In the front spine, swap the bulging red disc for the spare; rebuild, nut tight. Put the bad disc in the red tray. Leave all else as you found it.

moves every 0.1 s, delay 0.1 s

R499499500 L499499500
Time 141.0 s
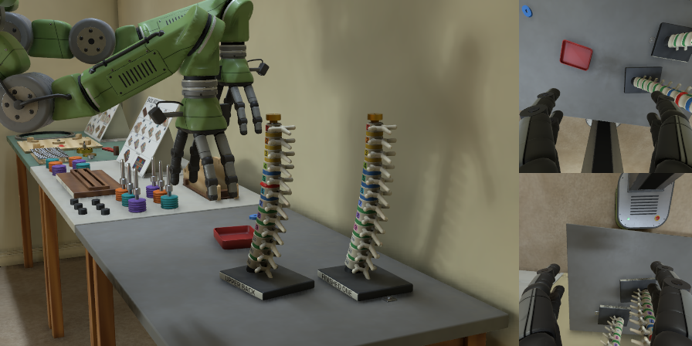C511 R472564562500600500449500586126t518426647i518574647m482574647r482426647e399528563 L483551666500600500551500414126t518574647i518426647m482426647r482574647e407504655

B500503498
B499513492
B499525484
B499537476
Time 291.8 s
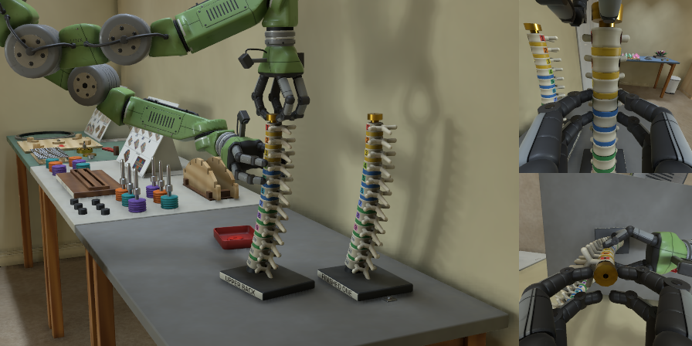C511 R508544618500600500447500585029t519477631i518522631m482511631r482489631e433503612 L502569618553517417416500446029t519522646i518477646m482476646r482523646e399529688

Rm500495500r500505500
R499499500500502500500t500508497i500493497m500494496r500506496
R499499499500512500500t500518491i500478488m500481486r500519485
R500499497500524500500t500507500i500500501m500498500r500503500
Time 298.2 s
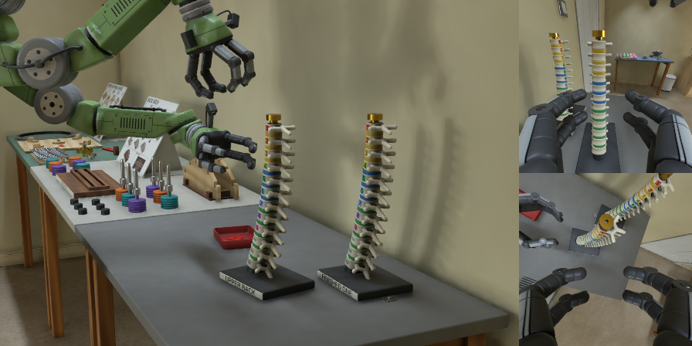C511 R483528600535594501568476431046t518469631i518531631m482531631r482469631e397513605 L484566639553517417416500446055t518535646i518465646m482465646r482536646e375540699

hold
hold
hold
hold
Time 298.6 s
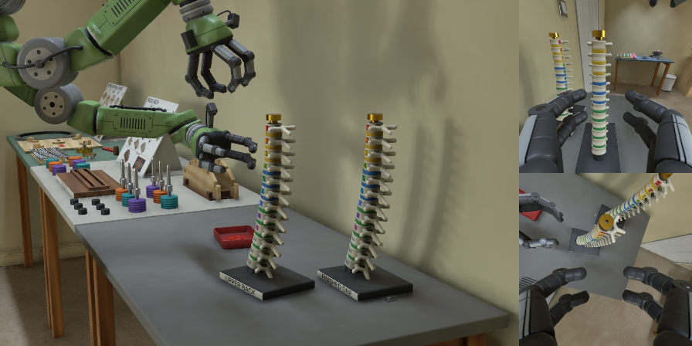C511 R483528600535594501568476431046t518469631i518531631m482531631r482469631e397513605 L484566639553517417416500446055t518535646i518465646m482465646r482536646e375540699

done
